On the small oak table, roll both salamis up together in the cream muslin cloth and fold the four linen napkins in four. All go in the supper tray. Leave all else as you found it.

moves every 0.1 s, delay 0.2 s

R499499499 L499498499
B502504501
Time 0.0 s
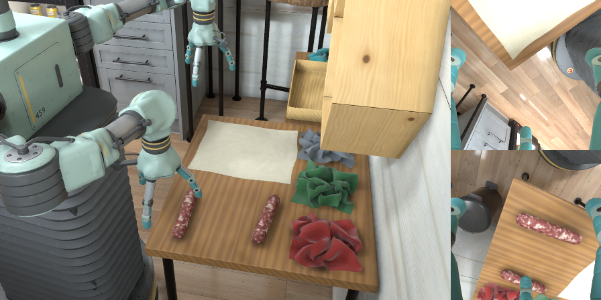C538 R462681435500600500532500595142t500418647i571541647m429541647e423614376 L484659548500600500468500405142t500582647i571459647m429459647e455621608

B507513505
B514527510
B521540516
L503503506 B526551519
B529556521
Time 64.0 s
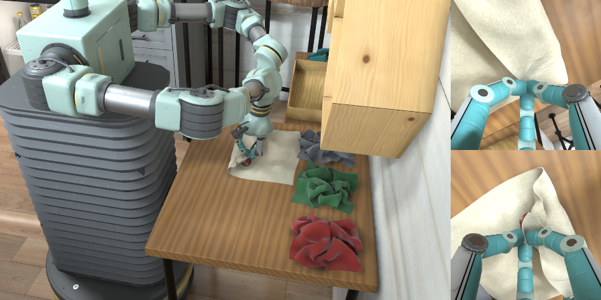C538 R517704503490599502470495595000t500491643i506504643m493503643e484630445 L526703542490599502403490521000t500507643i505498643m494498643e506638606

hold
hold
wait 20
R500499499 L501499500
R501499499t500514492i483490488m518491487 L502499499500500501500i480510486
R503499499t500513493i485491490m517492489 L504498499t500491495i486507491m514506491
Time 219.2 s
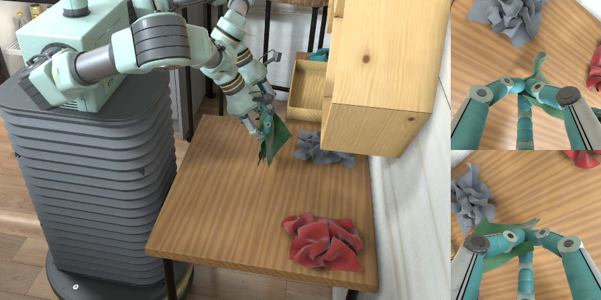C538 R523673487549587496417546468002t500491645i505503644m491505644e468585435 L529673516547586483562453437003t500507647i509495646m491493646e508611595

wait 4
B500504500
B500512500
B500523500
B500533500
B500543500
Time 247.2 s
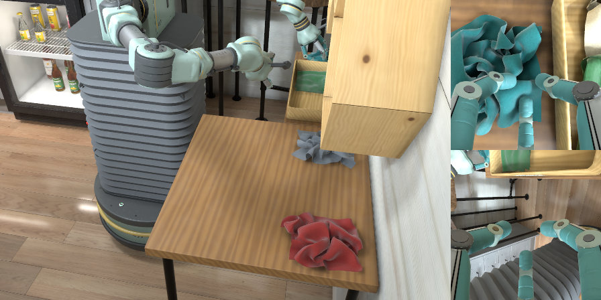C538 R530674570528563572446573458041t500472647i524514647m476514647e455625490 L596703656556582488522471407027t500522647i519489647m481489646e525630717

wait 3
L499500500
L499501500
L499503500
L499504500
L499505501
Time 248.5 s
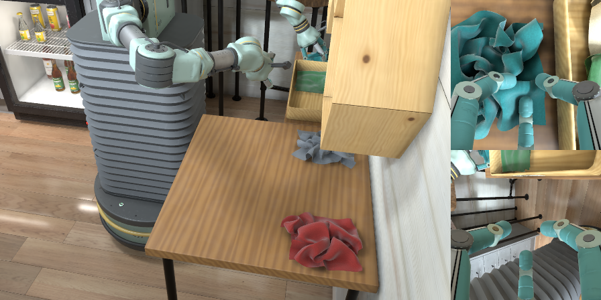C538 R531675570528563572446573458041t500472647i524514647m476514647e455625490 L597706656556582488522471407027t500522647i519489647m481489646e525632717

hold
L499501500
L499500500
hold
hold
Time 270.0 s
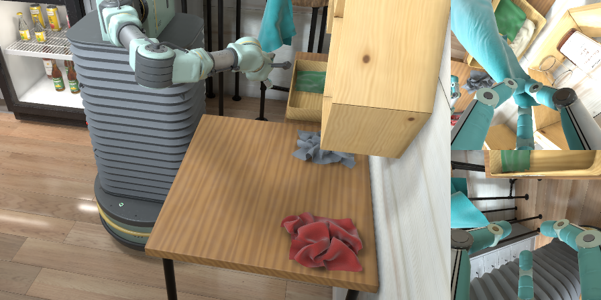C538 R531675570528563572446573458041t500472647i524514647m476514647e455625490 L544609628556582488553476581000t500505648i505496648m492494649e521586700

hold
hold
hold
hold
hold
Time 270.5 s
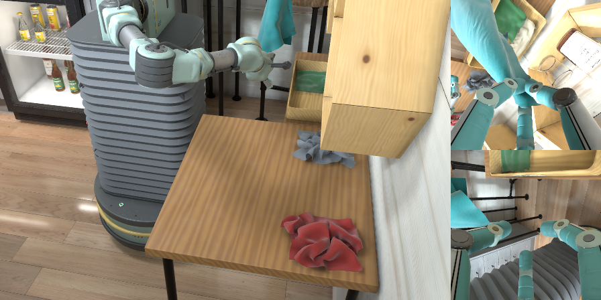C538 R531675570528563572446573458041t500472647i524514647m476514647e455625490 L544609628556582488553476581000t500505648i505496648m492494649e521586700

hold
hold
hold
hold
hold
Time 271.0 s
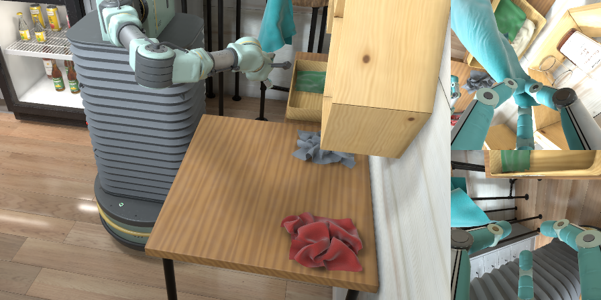C538 R531675570528563572446573458041t500472647i524514647m476514647e455625490 L544609628556582488553476581000t500505648i505496648m492494649e521586700

hold
hold
hold
B500498500
B500492500
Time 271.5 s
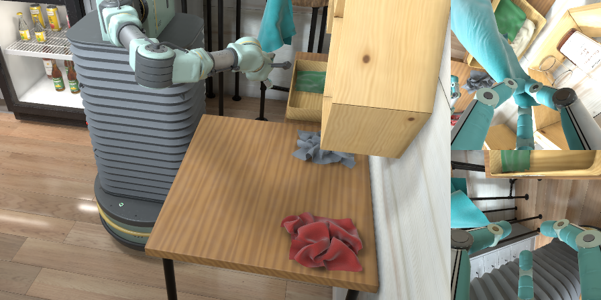C538 R531675570528563572446573458041t500472647i524514647m476514647e455625490 L544609628556582488553476581000t500505648i505496648m492494649e521586700

B500482500
B500471500
B500461500
B500453500
B500445500
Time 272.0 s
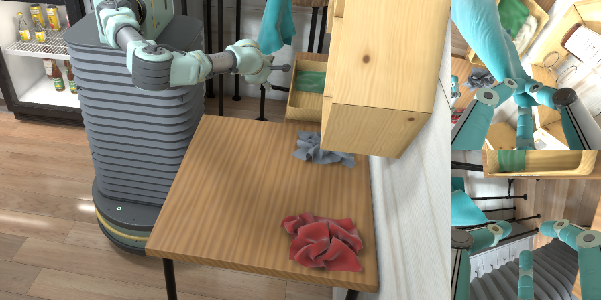C538 R530674566528564572446572457041t500472647i524514647m476514647e454625484 L543609624556582487553476581000t500505648i505496648m492494649e519586694

B500439500
B500435500
B500432500
B500429500
B500428500
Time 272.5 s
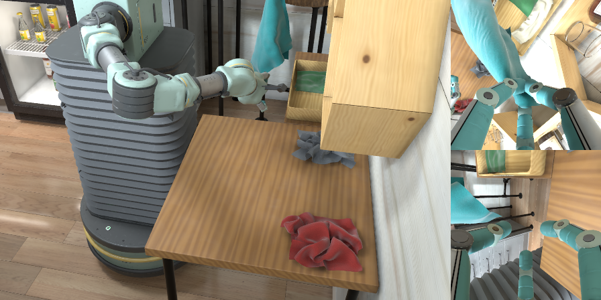C538 R523675534528563572446572458041t500472647i524514647m476514647e448625457 L536609592556582488553476581000t500505648i505496648m492494649e513586667

B500430499
B500433499
B500436500
B500442500
B500449500
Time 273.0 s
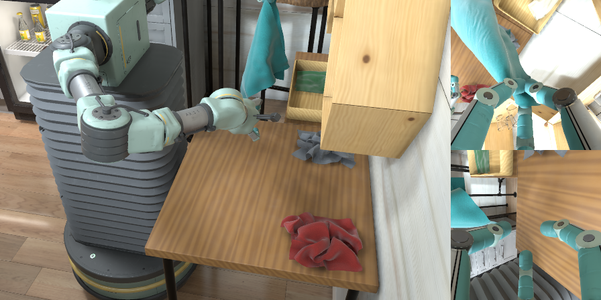C538 R515675499528563572446573458041t500472647i524514647m476514647e440625423 L528609557556582488553475581000t500505648i505496648m492494649e506586633

B500457500
B500465500
B500475500
B500485500
hold
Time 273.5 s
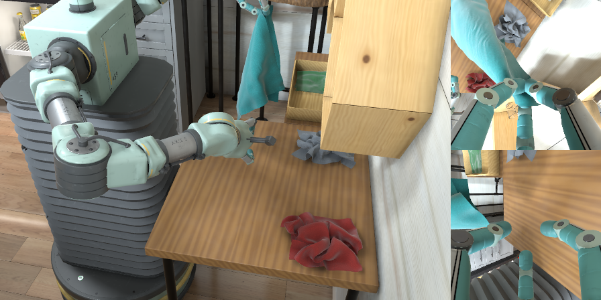C538 R510675477528563572446573458041t500472647i524514647m476514647e435625399 L524609535556582488553475581000t500505648i505496648m492494649e500586609

hold
hold
hold
hold
R499499499
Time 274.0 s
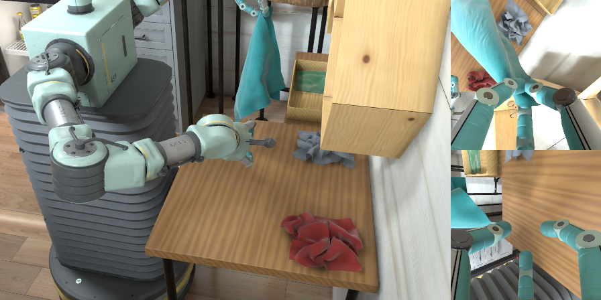C538 R510674476528563572446572458041t500472647i524514647m476514647e435625395 L523609534556582488553476581000t500505648i505496648m492494649e500586606

L499499501
hold
hold
hold
hold
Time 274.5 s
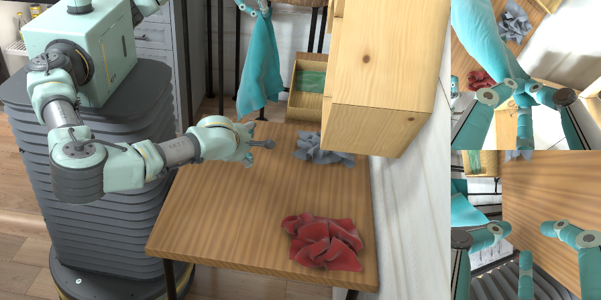C538 R510675475528563572446573458041t500472647i524514647m476514647e434625395 L523609533556582488553476581000t500505648i505496648m492494649e500586605

hold
hold
hold
hold
hold
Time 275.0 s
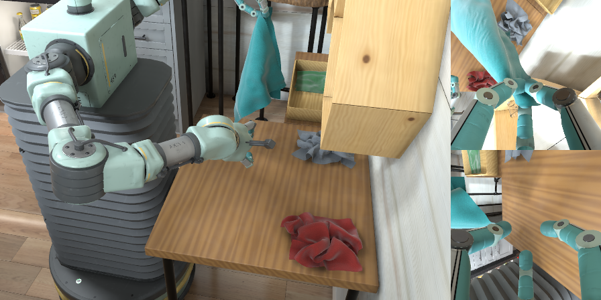C538 R510675475528563572446573458041t500472647i524514647m476514647e434625395 L523609533556582488553476581000t500505648i505496648m492494649e500586605

hold
hold
hold
hold
hold
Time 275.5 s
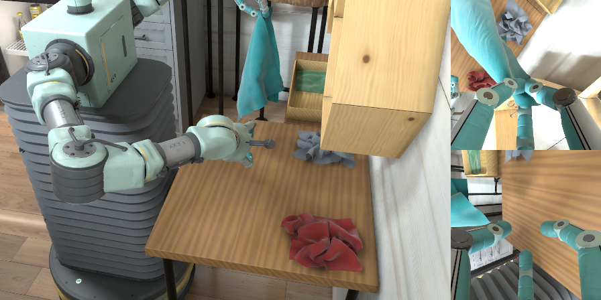C538 R510675475528563572446573458041t500472647i524514647m476514647e434625395 L523609534556582488553476581000t500505648i505496648m492494649e500586605

hold
hold
hold
hold
hold
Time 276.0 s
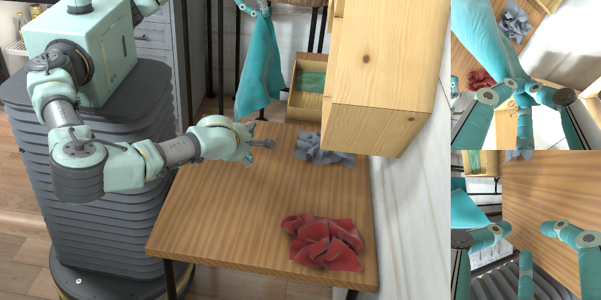C538 R510675475528563572446573458041t500472647i524514647m476514647e434625395 L523609534556582488553476581000t500505648i505496648m492494649e500586605

hold
hold
hold
hold
hold
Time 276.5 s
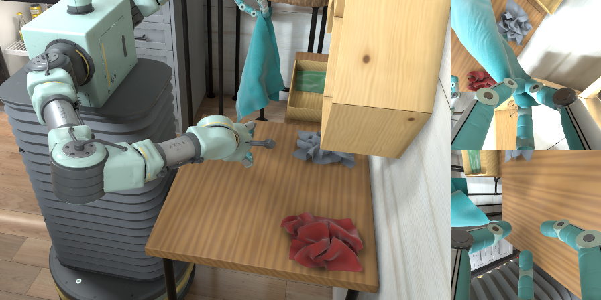C538 R510675475528563572446573458041t500472647i524514647m476514647e434625395 L523609534556582488553476581000t500505648i505496648m492494649e500586605

hold
hold
hold
hold
hold
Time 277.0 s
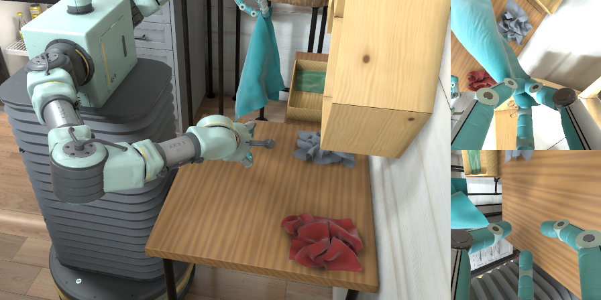C538 R510675475528563572446573458041t500472647i524514647m476514647e434625395 L523609534556582488553476581000t500505648i505496648m492494649e500586605

hold
hold
hold
hold
hold
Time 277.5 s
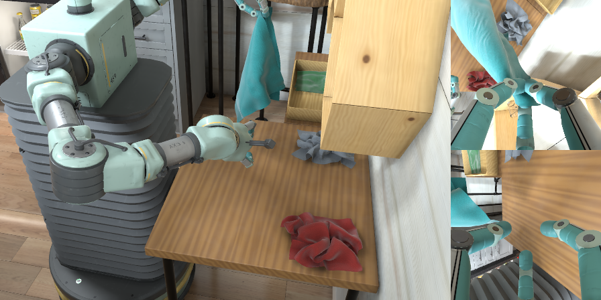C538 R510675475528563572446573458041t500472647i524514647m476514647e434625395 L523609534556582488553476581000t500505648i505496648m492494649e500586605

hold
hold
hold
hold
hold
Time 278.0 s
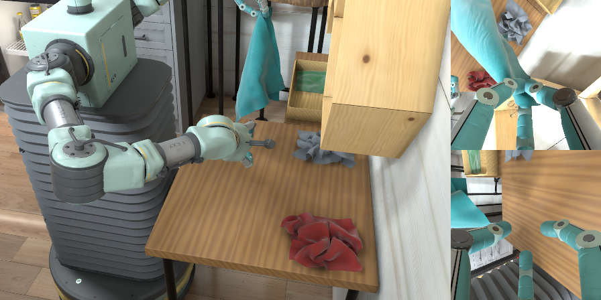C538 R510675475528563572446573458041t500472647i524514647m476514647e434625395 L523609534556582488553476581000t500505648i505496648m492494649e500586605

hold
hold
hold
hold
L499499501500503500500
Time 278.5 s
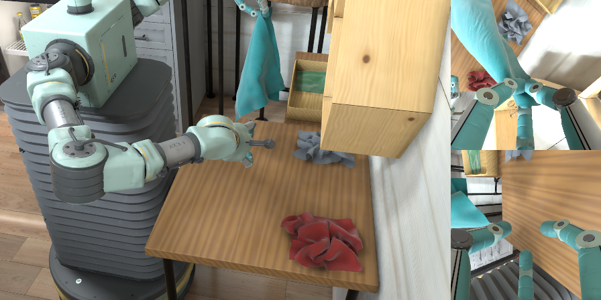C538 R510675475528563572446573458041t500472647i524514647m476514647e434625395 L523609534556582488553476581000t500505648i505496648m492494649e500586605

L499499501499506500500
L498499501499509500500
L498499501499510500500
L498499501499511500500
L499499500499513501500
L498499500499514501500
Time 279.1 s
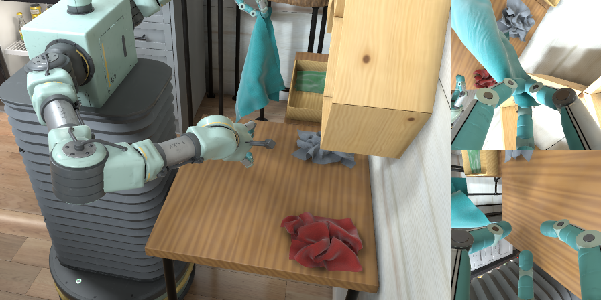C538 R510675475528563572446573458041t500472647i524514647m476514647e434625395 L523609533555582483559476577000t500505648i506496648m492494649e500588607

L499500500499515501500
L498500500500515500500
L498500500500516500500
L498499499500517500500
L498499499500518500500
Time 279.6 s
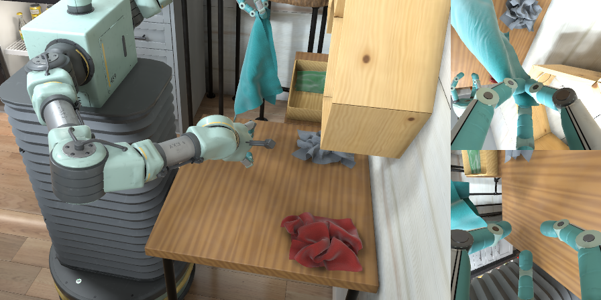C538 R510675475528563572446573458041t500472647i524514647m476514647e434625395 L523610533549582471575478563000t500505648i506496648m492494649e501593611

L498499499500518500500
L498499499500519499500
L498499498500519499500
L498500498501519498500
L497500498501519498500
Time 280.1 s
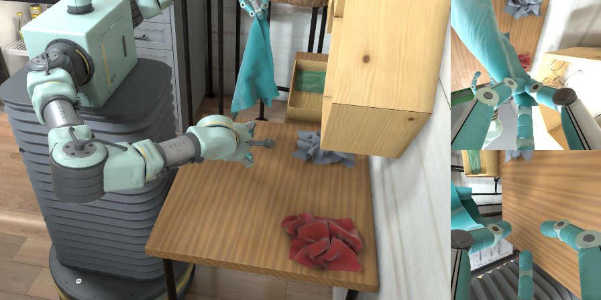C538 R510675475528563572446573458041t500472647i524514647m476514647e434625395 L522610531540582460588477541000t500505648i506496648m492494649e502597614

L497499498501520498500
L497499498501520499500
L498499498501520499500
L498499498501520499500
L498499497501520499500
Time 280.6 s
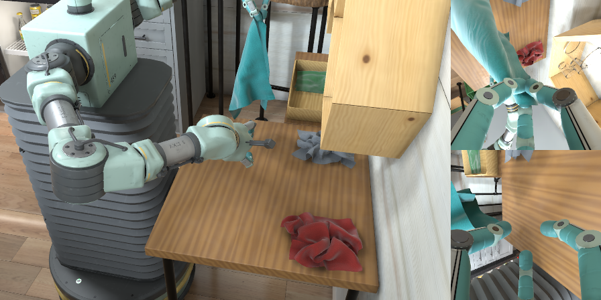C538 R510674475528563572446573458041t500472647i524514647m476514647e434625395 L521610530529582451596475515000t500505648i506497648m492494649e503601616

L497499497501520500500
L497499497501519500500
L497499497500519501500
L497499497500518501500
L498500497499518501500
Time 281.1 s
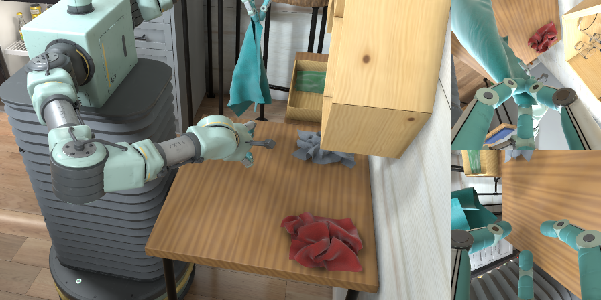C538 R510675475528563572446573458041t500472647i524514647m476514647e434625395 L520610528515583446596474488000t500505648i506496648m492494649e503603616

L498500498499517501500
L498500498499516501500
L498499498499514500500
L497499498499513500500
L497499498499511500500
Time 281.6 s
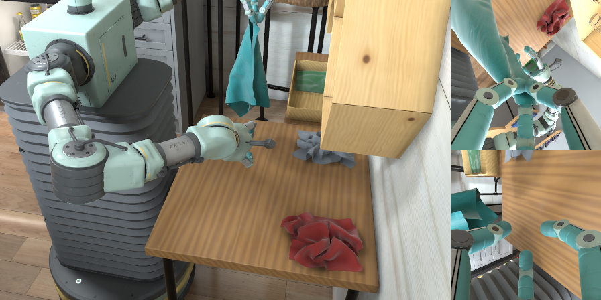C538 R510675475528563572446573458041t500472647i524514647m476514647e434625395 L519610527500582443591476465000t500505648i506496648m492495649e504605614

L498499499500508501500
hold
hold
hold
hold
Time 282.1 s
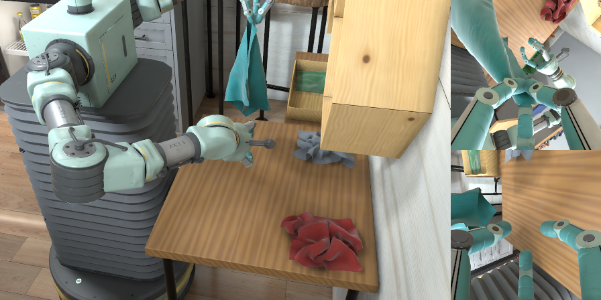C538 R510675475528563572446573458041t500472647i524514647m476514647e434625395 L518611526492582443586476454000t500505648i506497648m492495649e505605612

hold
hold
hold
hold
hold
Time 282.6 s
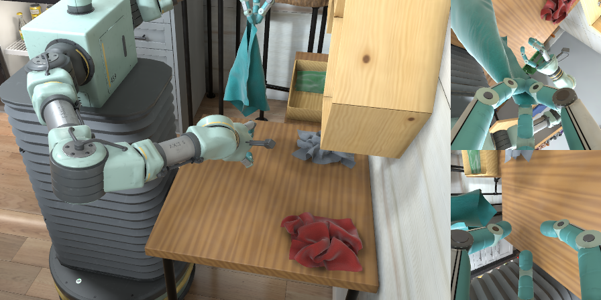C538 R510674475528563572446573458041t500472647i524514647m476514647e434625395 L518610526492582443586476454000t500505648i506497648m492495649e505605612

hold
hold
hold
hold
hold
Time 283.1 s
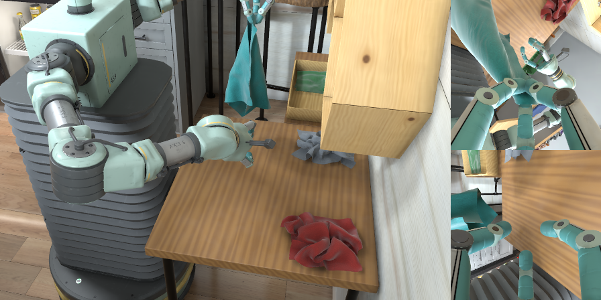C538 R510675475528563572446573458041t500472647i524514647m476514647e434625395 L518610526493582443586476454000t500505648i506497648m492495649e505605612

hold
hold
hold
hold
hold
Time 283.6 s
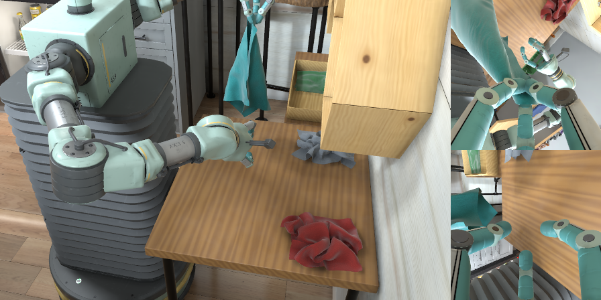C538 R510675475528563572446573458041t500472647i524514647m476514647e434625395 L518610526493582443586476454000t500505648i506497648m492495649e505605612

hold
hold
hold
hold
hold
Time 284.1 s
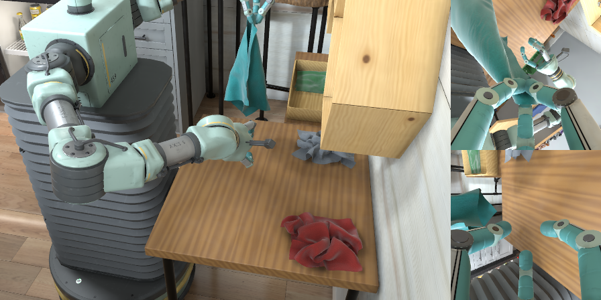C538 R510675475528563572446573458041t500472647i524514647m476514647e434625395 L518610526493582443586476454000t500505648i506497648m492495649e505605612

hold
hold
hold
hold
hold
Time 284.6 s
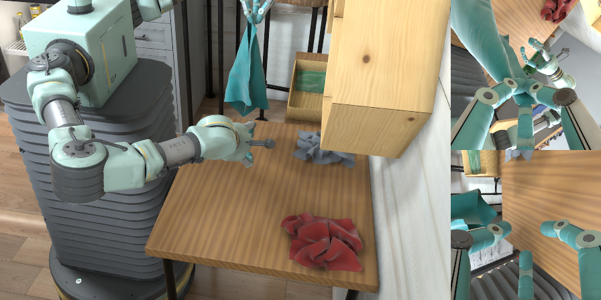C538 R510675475528563572446573458041t500472647i524514647m476514647e434625395 L518610526493582443586476454000t500505648i506497648m492495649e505605612

hold
hold
hold
hold
hold
hold
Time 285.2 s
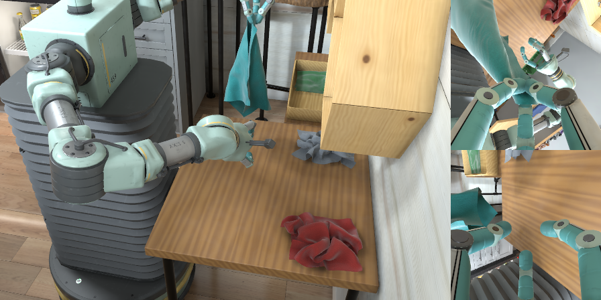C538 R510675475528563572446573458041t500472647i524514647m476514647e434625395 L518610526493582443586476454000t500505648i506497648m492495649e505605612

hold
hold
hold
hold
hold
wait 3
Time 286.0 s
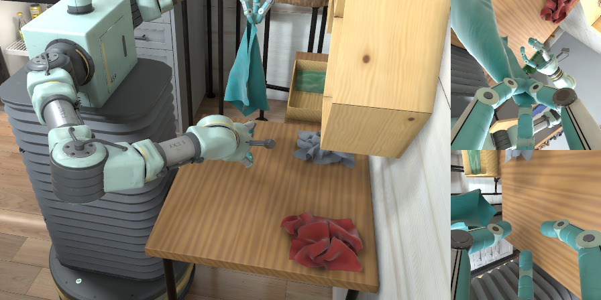C538 R510675475528563572446573458041t500472647i524514647m476514647e434625395 L518610526493582443586476454000t500505648i506497648m492495649e505605612

hold
hold
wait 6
R500496504501498500500
R501494507502497501500
R502492511504495502500
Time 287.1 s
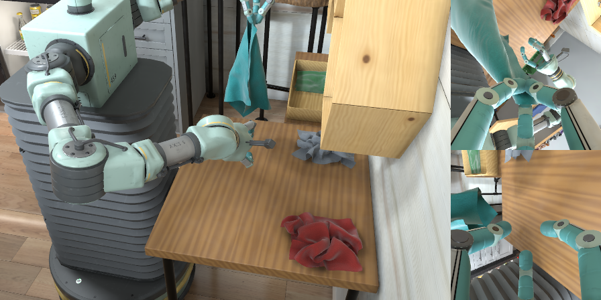C538 R510674475528563572446573458041t500472647i524514647m476514647e434625395 L518610526493582443586476454000t500505648i506497648m492495649e505605612

R503491513505494503500t500501500i499500500
R504490515506493502500
R504488516507493502500
R504488518507493502500
R505486518508492503500i500499500m501499500
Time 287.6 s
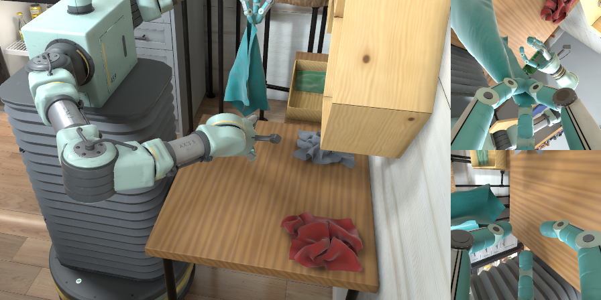C538 R511671480521559578447574458040t500473647i524514647m476514647e438627397 L518611526493582443586476454000t500505648i506497648m492495649e505605612

R505486519508492502500
R505486519508492502500
R505487519508492502500
R505487519509492502500t500501500i499500500
R505488518509492502500
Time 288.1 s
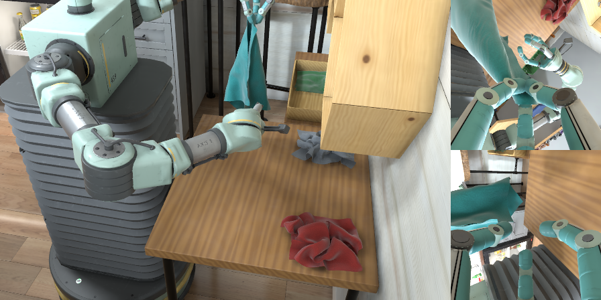C538 R513666487510551586449577461039t500473647i524513647m476513647e445630401 L518611526493582443586476454000t500505648i506497648m492495649e505605612

R505488517509493502500
R504489516508494502500
R504489515507495501500m501500500
R503490514507495501500
R502492511506496501500
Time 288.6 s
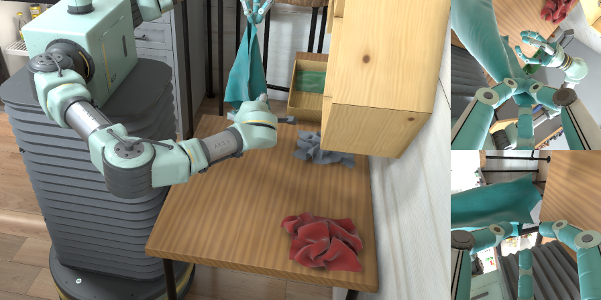C538 R515662494500540592451580465037t500474647i523513647m477513647e453633406 L518611526493582443586476454000t500505648i506497648m492495649e505605612

R501494508
R500496504
hold
hold
R500499503501495500500
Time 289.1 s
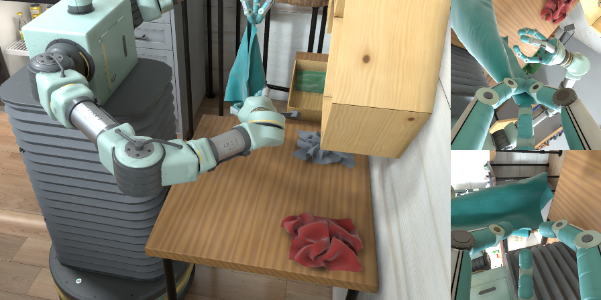C538 R516659498496534594451581468037t500474647i523513647m477513647e457636409 L518610526493582443586476454000t500505648i506497648m492495649e505605612

R502500506501490500500
R504500508502486500500
R504500509502485500500
R504500509502484500500
R503500509502485500500
R501500509501489500500
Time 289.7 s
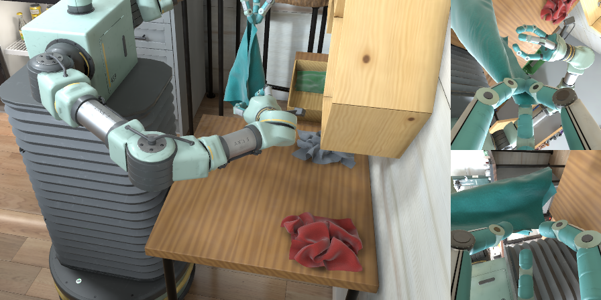C538 R517659500484533593455582464037t500474647i523513647m477513647e463636415 L519611526493582443586476454000t500505648i506497648m492495649e505605612

R498501509t500501499i498499499m502499499
R495501509t500501500i499499500m501499500
R494502509 L498498500
R494502509
R494502509
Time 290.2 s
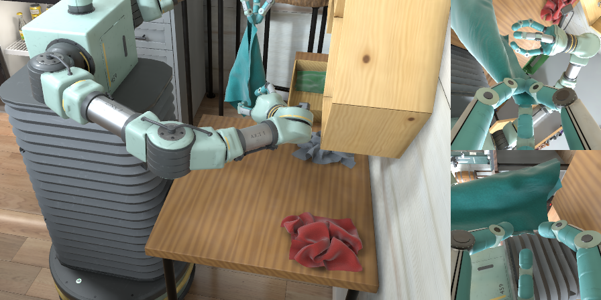C538 R518660503471531590461582459036t500474646i522513646m478513647e470636423 L519611526492582443586476454000t500505648i506497648m492495649e505605612

hold
hold
R498499501
Ri499500500m501499500
Rt500504499i495497498m506497498
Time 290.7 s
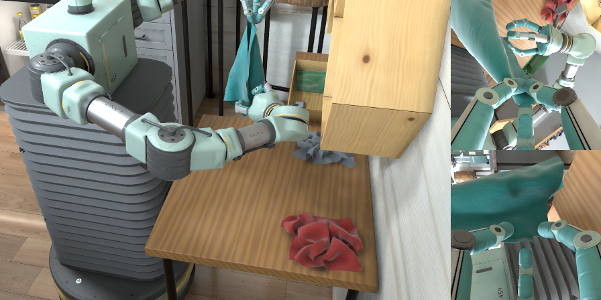C538 R516661506471531590461582459035t500475647i522513647m478512647e469637423 L518610526493582443586476454000t500505648i506497648m492495649e505605612

R498499500t500503500i498499500m502499500
Rt500505498i494496497m507496497
Rt500502501i499499501m501499501
Rt500502499i498499499m503498499
R498498500t500505498i494497497m507496497
Rt500502499i498499499m502499499
Rt500504499i494497498m506497498
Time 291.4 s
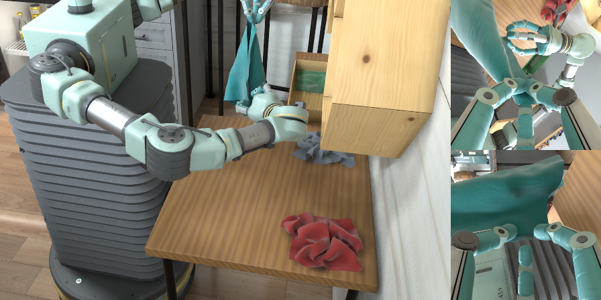C538 R516661506471531590461582459024t500479646i518510646m483509646e469638423 L518610526493582443586476454000t500505648i506497648m492495649e505605612

Rt500496502i504502503m496502502
R498499500t500501500i498499500m502499499
Rt500499502i502501503m497502503
Rt500502500i498499500m502499500
Rt500506497i492495496m508495496
Rt500501500i499499500m501499500
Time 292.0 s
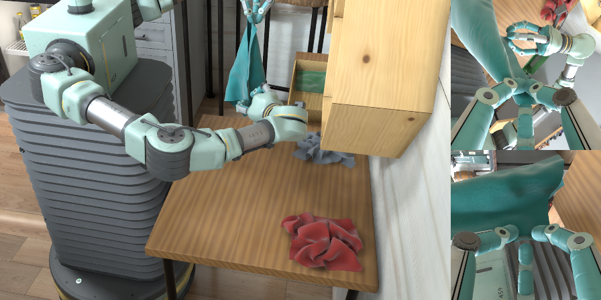C538 R516661506471531590461582459017t500482646i514508645m487507645e469638423 L518610526493582443586476454000t500505648i506497648m492495649e505605612

Rt500504499i495497498m504498498
R498498500t500496502i504502502m496502503e502497502
Rt500503499i496498498m504498498
Rt500499501i503502502m496502502
R498499500t500502499i498499499m502499499
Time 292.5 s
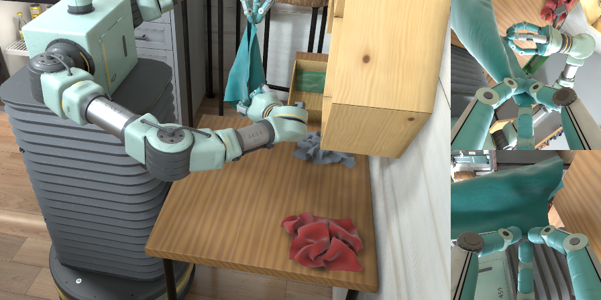C538 R516661506471531590461582459009t500485645i510506644m490505644e469637422 L518610526493582443586476454000t500505648i506497648m492495649e505605612

Rt500506498i493496497m507496497
Rt500501501i500500502m499501502
Rt500499501i501501501m498501501
Rt500502500i497498499m503498499
Rt500499500i500500501m500500501
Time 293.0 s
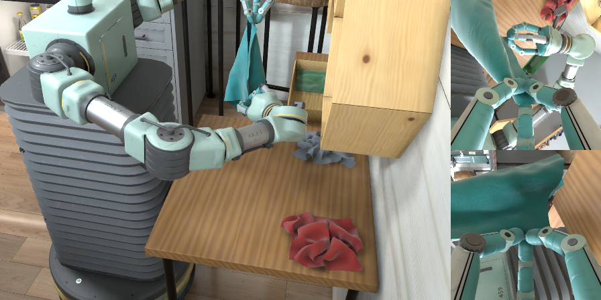C538 R515661506471531590461582459002t500489644i507504644m493504644e469637422 L518610526493582443586476454000t500505648i506497648m492495649e505605612

R498499500t500504499i495497498m505497498
Rt500498501i503502502m497502502
Rt500503499i497498498m503498498
R498498500t500500502i502501502m498502502
Rt500501500i498499499m502499499
Rt500505498i492496496m508496496
Rt500501500i499500500m501500500
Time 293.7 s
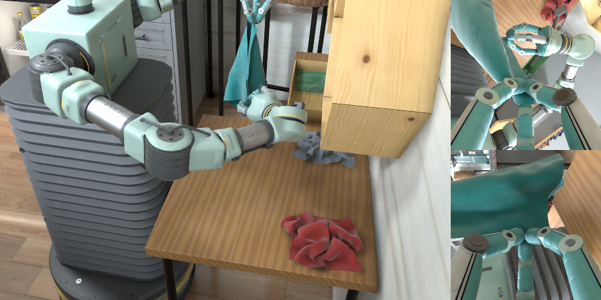C538 R515661506471531590461582459003t500489646i508504645m492504645e469637422 L518610526493582443586476454000t500505648i506497648m492495649e505605612

Rt500504499i495498498m504498498
R498499500t500508496i490495494m509495494
Rt500511494i486492491m513492491
Rt500501501i500500502m500500502
Rt500501502i499500502m501500502
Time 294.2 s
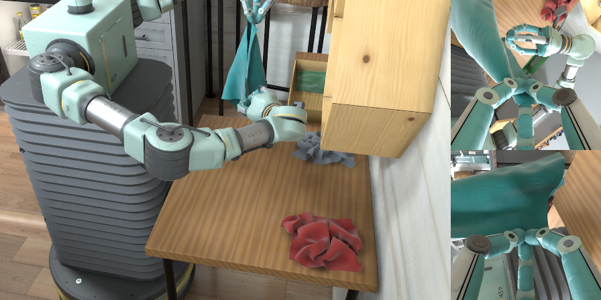C538 R515661506471531590461582459000t500492645i506503645m494503644e469637422 L518610526493582443586476454000t500505648i506497648m492495649e505605612

Rt500502502
Rt500505500i495498500m504498500
Rt500507499i494497499m505497499
Rt500508499i494496499m506497499
Ri494496498m507496498
